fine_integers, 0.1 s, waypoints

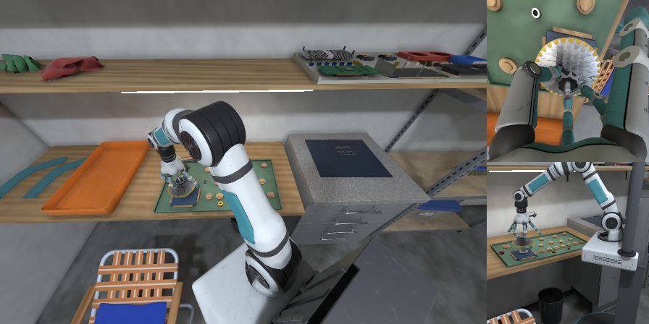R 597 97 153, 0 0 -100, -21 98 0, 47, tips 0 -31 147, 106 -35 135, 19 26 146, -18 25 147, -108 -35 134. Base. Camera 8 139 781, 57 -42 -71, -59 -81 0
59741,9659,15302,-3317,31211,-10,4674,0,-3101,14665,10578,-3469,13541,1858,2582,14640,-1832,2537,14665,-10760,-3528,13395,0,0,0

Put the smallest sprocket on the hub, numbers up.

59722,9602,15297,-3193,31218,18,3171,0,-2815,14563,10755,-3511,13413,1773,2382,14577,-1699,2264,14566,-10786,-3546,13371,62,62,-9
